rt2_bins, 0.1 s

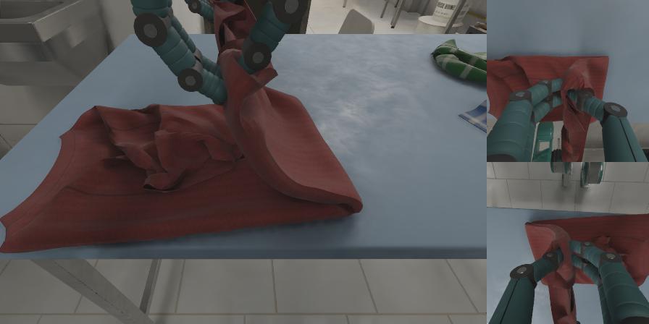R 356 11 972, 0 -10 -100, -9 99 -10, 2, tips 0 -11 146, 12 8 147, -12 9 147. L 548 33 973, 0 -9 -100, 9 -99 9, 1, tips 0 8 143, 12 -11 145, -12 -9 145. Base. Head 0 45. Camera 190 0 1047, 71 0 -70, 0 -100 0

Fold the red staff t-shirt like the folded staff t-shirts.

0 128 128 128 128 128 128 255 128 128 128 128 128 128 128 128 128 128 128 128 128 128 128 255 128 128 128 128 128 128 128 128 128 127 139 128 128 128
